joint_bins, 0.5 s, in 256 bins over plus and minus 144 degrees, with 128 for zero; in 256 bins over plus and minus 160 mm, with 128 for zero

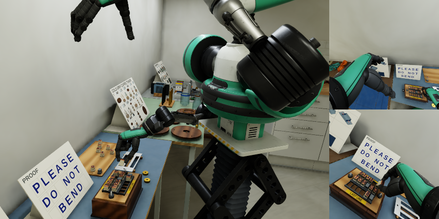R joints -21 16 -26 134 -29 -66 56, 370 -124 150, 29 11 -95, 91 -34 24, 3, tips 15 35 124, 16 60 125, 6 45 63, -10 43 56, -22 42 51. L joints 103 43 -56 105 83 -95 68, 453 84 596, 0 -35 -94, -100 0 0, 96, tips 15 12 123, 21 -106 124, 4 -106 125, -13 -107 122, -28 -104 102. Torso joints 347. Base. Camera 524 677 611, -34 -89 -31, -94 34 6

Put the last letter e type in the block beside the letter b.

130 126 119 122 116 124 143 0 128 128 128 128 128 128 128 128 128 128 128 128 128 128 128 128 128 128 128 128 128 128 255 128 128 128 128 128 128 128 128 128 128 128 128 128 128 128 128 128 128 128
